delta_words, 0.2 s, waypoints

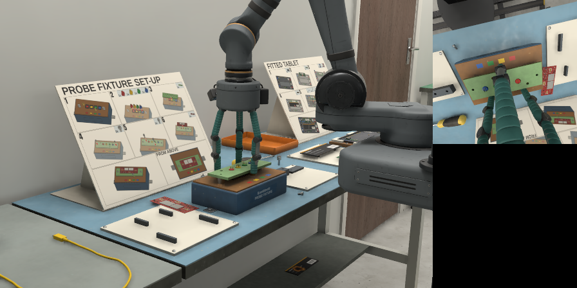R 52 350 1285, 0 100 -1, -14 -1 -99, 81. Base. Camera 429, 0 23 97, 100 -1 0

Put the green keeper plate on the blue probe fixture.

R down 2 close 6 B500500500
